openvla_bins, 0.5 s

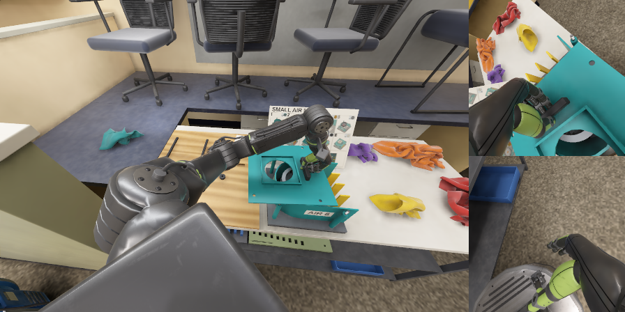R 259 783 532, -32 1 95, 83 47 28, 96, tips 15 -12 123, 21 106 124, 4 106 125, -13 107 122, -28 104 102. L 273 47 605, -28 55 79, -95 -30 -13, 9, tips 15 -35 124, 20 -60 125, 3 -59 125, -12 -56 121, -28 -57 109. Base. Head 50 47. Camera 1425, 0 -69 -73

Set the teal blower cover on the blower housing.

128 128 128 128 128 128 255 128 128 128 128 128 128 128 128 128 128 128 128 128 128 128 148 132 125 130 128 132 0 128 128 128 128 128 128 128 128 128 128 128 128 128 128 128 128 128 128 128 128
